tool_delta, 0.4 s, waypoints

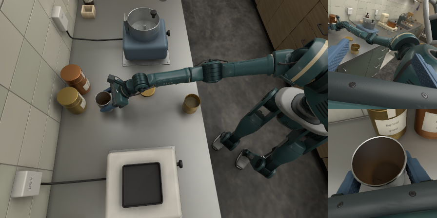R -235 723 336, -83 53 -20, -23 1 97, 66. L 612 344 -16, -60 7 80, 79 -8 60, 110. Camera 771, 5 92 39, 100 -5 0

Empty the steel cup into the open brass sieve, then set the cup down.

R503499458504500487490 L500500500
